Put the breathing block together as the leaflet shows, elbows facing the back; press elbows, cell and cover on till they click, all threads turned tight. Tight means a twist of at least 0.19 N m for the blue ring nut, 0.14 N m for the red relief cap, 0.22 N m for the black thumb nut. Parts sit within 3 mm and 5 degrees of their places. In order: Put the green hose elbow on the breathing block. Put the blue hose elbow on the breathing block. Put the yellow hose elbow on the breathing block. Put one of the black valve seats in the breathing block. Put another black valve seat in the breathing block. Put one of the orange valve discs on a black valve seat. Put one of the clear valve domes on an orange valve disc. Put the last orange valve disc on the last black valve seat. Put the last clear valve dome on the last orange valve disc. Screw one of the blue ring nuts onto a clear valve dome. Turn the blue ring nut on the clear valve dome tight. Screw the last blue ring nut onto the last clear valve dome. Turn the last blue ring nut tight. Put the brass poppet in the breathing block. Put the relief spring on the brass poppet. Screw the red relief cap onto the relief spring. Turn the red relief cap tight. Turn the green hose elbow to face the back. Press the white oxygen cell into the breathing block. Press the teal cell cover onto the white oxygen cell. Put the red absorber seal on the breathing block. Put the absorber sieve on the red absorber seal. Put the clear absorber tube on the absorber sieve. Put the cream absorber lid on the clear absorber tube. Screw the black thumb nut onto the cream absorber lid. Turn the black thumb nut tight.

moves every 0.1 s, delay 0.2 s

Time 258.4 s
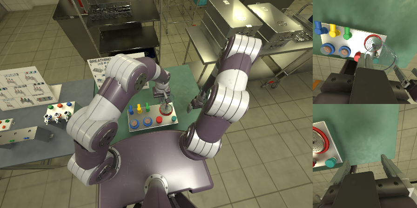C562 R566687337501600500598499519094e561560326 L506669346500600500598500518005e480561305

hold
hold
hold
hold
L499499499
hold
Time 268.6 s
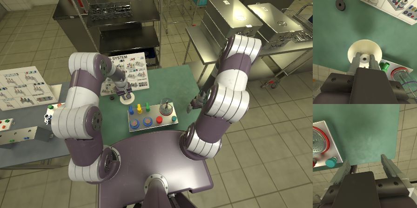C562 R566687336501600500598499519094e561560326 L452680359499600501594501535029e448567318

L563479495499506499500
L563480495500506499500
L561480496500506499500
L554483495500506499500
L544486496500505499500
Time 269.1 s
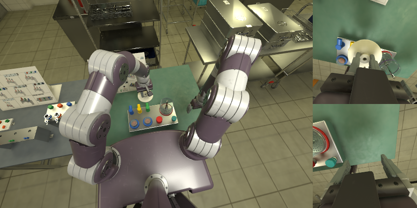C562 R566687336501600500598499519094e561560326 L484669357499600500597501525029e466562312

L531490497500503499500
L519493498500502499500
L511495498
L506497498
L502498499
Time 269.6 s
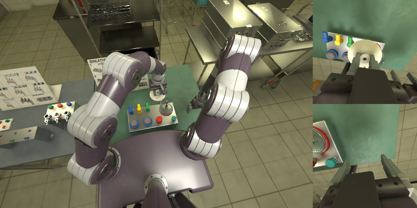C562 R565687336501600500598499519094e561560326 L502664356499600500598501519029e476562309

hold
hold
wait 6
L504500495
L511501491
L518502487
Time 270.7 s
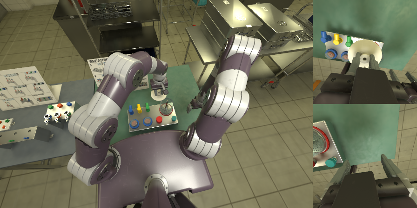C562 R565687336501600500598499519094e561560326 L504664356499600500598500519029e477562309

L523503485499501499500
L525504484
L522504485
L514507489
L506511494
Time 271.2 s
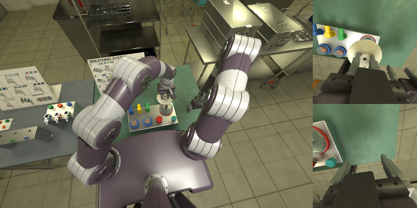C562 R565687336501600500598499519094e561560326 L514666350500600500598500518029e483563306

L501513497
L500514499
L499515499
L499513498
L499512498
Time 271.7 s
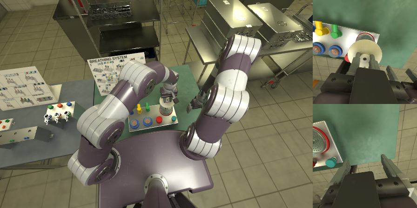C562 R565687336501600500598499519094e561560326 L517673348500600499598500518029e486567307

L499511498
hold
L499501498
hold
hold
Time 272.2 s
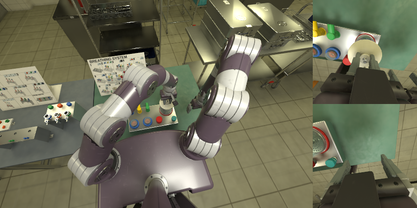C562 R565687336501600500598499519094e561560326 L517678348500600500598500518029e487571308

L499499498500500500527
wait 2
L499498499
L499493500
L499486500
L499478499
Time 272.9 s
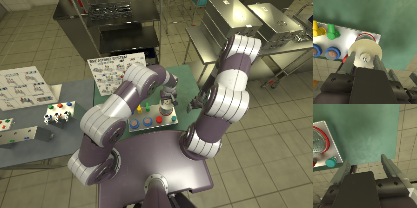C562 R565687336501600500598499519094e561560326 L517678348500600500598500518056e487571308

L497473499500499500500
L488478504500495500500
L477487511500491500500
L463497517500488500500
L452505521500488500500
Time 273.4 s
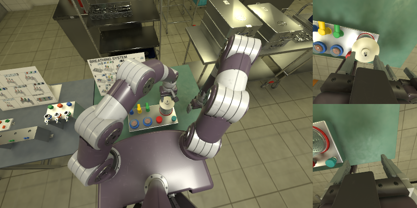C562 R565687337501600500598500519094e561560326 L515668349500600500598500521056e484565306

L445512521500491500500
L442516518500495501500
L441518515501499501500
L441520514501502501500
L441522513501503501500
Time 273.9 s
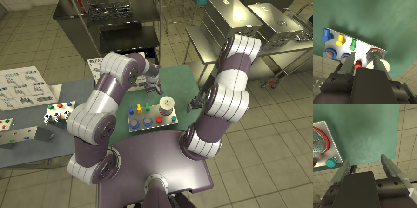C562 R565687336501600500598499519094e561560326 L491672359501600499593499537056e471565313

L441522514501503501500
L441522513501503501500
L441521513501503501500
L441522513500504501500
L441522513501505501500
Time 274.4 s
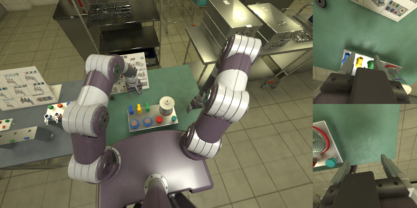C562 R566687336501600500598499519094e561560326 L461683367501600500594499533056e455573321

L441523512501505501500
L442523512501505501500
L442522512501505501500
L444521511501505501500
L452518509501504501500
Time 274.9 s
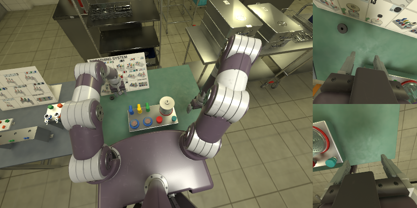C562 R566687336501600500598499519094e561560326 L431695374501600500597499526056e437586327

L462515508501503501500
L474510505501503501500
L484506503
L491503502
L494501501
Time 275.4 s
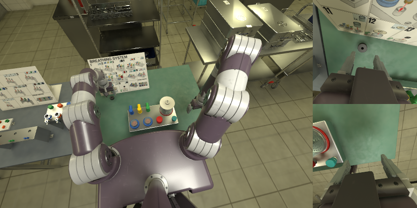C562 R566687336501600500598499519094e562560326 L409704379501600500598499519056e424602328

L497500500
hold
hold
hold
hold
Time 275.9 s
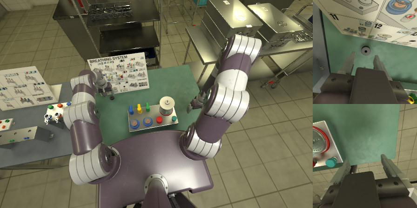C562 R566687336501600500598499519094e562560326 L406705380500600500598500519056e422604328

hold
hold
L501499499
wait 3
L501506499500501500500
L502514499
L502522499
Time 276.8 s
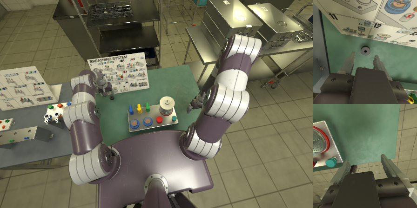C562 R566687336501600500598499519094e562560326 L406705380500600500598500519056e423604328

L502527499500500501500
L501525499
L500518499
L500508499
hold
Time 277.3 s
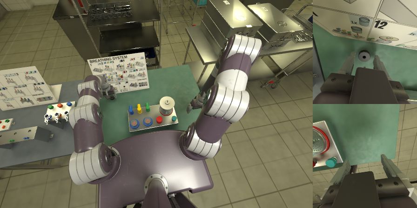C562 R566687336501600500598499519094e562560326 L407717380500600499598500518056e423616328

L500499499
hold
L500499499500500500469
hold
L500499499500501500500
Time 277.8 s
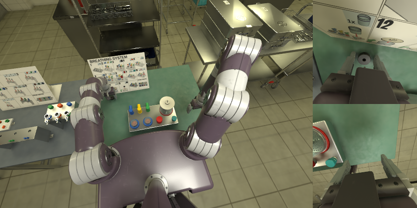C562 R566687336501600500598499519094e562560326 L407719380499600500598501518056e423618328

hold
L500499499500500500500
hold
L500498499500499500490
L500493498
L501486498
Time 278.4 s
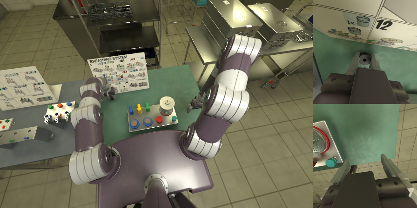C562 R566687336501600500598499519094e562560326 L407719380499600500598501517032e424618328

L507479497500497500500
L516475494500494500500
L530473489500488499500
L543473485500482499500
L551474482499478499500
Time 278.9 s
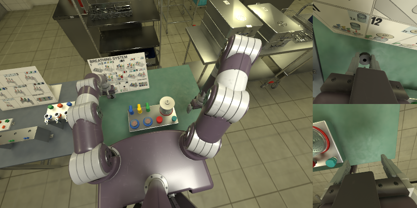C562 R566687336501600500598499519094e562560326 L410712379499600500597501522032e425608329

L555474481499477499500
L556474481499476499500
L555475482499476499500
L555475482499476498500
L556475481500476498500
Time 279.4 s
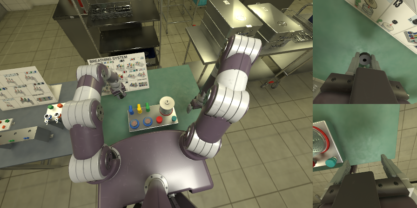C562 R566687336501600500598499519094e561560326 L435698371499600500582501557032e440586327

L556476480500476499500
L556476481499476499500
L555476481499476499500
L555476482499477499500
L555476481499477498500
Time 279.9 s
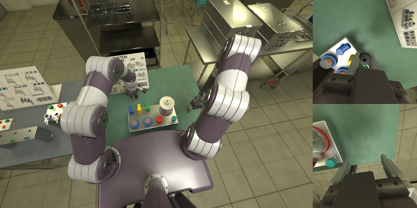C562 R566687336501600500598499519094e561560326 L464686361499600500550500587032e458572320

L556476481500476498500
L555476481500476499500
L552477482499478499500
L544480485499481499500
L534484488499485499500
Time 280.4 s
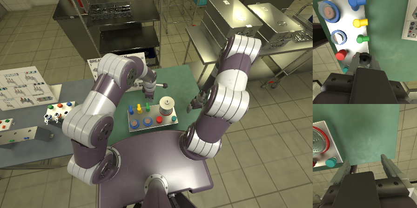C562 R566687336501600500598499519094e561560326 L493673352500600501509499600032e473563310

L523489491500490499500
L515493494500493499500
L508495496
L504497497500498500500
L502498499
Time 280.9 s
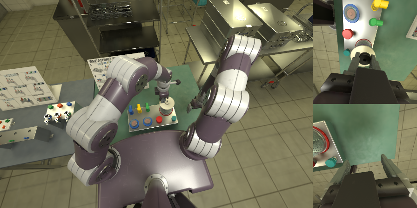C562 R565687337501600500598499519094e561560326 L509666347500600500484500599032e481561305

hold
hold
hold
L499499498
hold
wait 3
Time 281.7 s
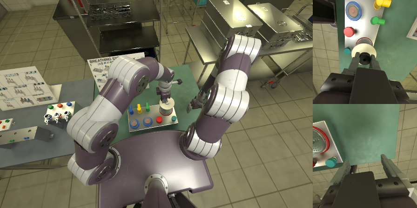C562 R565687336501600500598499519094e561560326 L511666347500600500482500598032e481561304

hold
L498499499
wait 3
L504502500
L509504501
L514507502
L516510503
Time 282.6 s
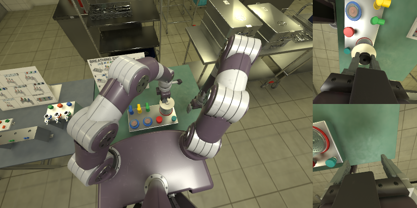C562 R565687337501600500598499519094e561560326 L511666347500600500482500598032e482561304

L511512502
L504511500
L500510499
L498510498500501500500
L498506499500509500500
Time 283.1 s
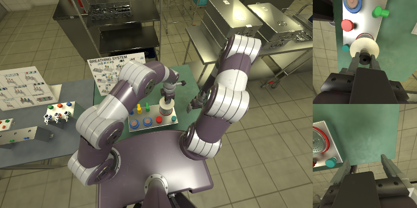C562 R565687336501600500598500519094e561560326 L517671348500600500482500598032e486567306

L498502499500519500500
L498502499501535500500
L498502499501548500500
L498502499501554500500
L498502499501556500500
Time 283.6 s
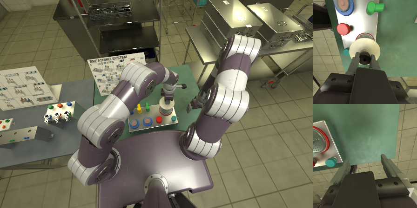C562 R565687337501600500598499519094e561560326 L518674349500600500511500599032e486569308

L498502499501557500500
L498502499502557500500
L498502499502557500500
L498502499501557500500
L498502499501557500500
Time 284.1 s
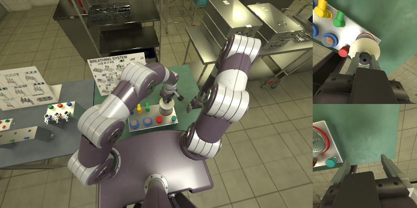C562 R565687337501600500598499519094e561560326 L518674348500600499590500544032e486569308

L498502499501557500500
L498502499501557500500
L498502499501557500500
L498502499501557499500
L498502499501556499500
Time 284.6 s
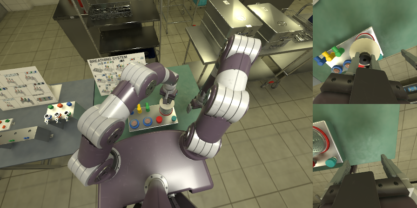C562 R565687337501600500598499519094e561560326 L517674348500600499583500445032e486569308

L498502499501556500500
L499502499501557500500
L499502499501557500500
L499502499501557499500
L499502499501557499500
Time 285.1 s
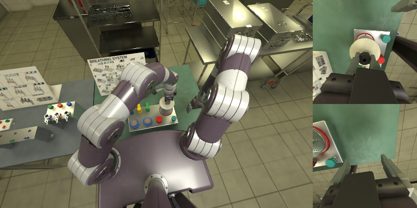C562 R565687337501600500598499519094e561560326 L517674348500600499495499400032e486569308

L499502499502557499500
L499502499501557499500
L499502498501557499500
L499502498501556499500
L498502498501553499500
